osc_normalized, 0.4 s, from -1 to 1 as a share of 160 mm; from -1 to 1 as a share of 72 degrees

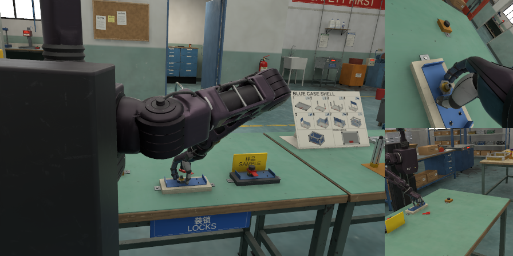R 469 -189 33, 0 -1 -100, 67 75 -1, 37, tips 13 14 105, 20 64 105, 6 64 105, -9 34 55, -18 33 50. Base. Camera -447 -228 504, 95 1 -30, 3 -100 5

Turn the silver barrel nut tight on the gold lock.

[0.000, 0.002, 0.001, 0.001, 0.000, 0.265, 0.08, 0.000, 0.000, 0.000, 0.000, 0.000, 0.000, 0.000, 0.000, 0.000, 0.000, 0.000, 0.000, 0.000, 0.000, 0.000, 0.000, 0.000, 0.000]
